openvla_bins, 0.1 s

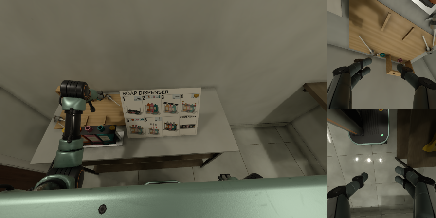R 299 391 614, 0 56 83, -5 -83 56, 59, tips 0 -39 145, 12 38 146, -12 38 146. L -383 -55 696, -25 6 97, -90 35 -25, 57, tips 0 43 146, 12 -29 146, -12 -33 147. Base. Camera 1545, 0 -56 -83

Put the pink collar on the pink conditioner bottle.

128 128 128 128 128 128 122 128 128 128 128 128 128 128 128 128 132 117 135 132 124 152 76 128 125 128 128 131 128 128 131 128 128 128 128
